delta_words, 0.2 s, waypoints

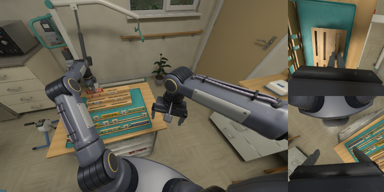R 103 407 240, 0 100 0, -96 0 27, 110. L -404 552 594, 0 100 0, -25 0 97, 7. Base. Camera 1433, 0 72 69, 100 0 0

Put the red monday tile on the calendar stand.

R tipaway 0 L down 7 close 7 B500500500
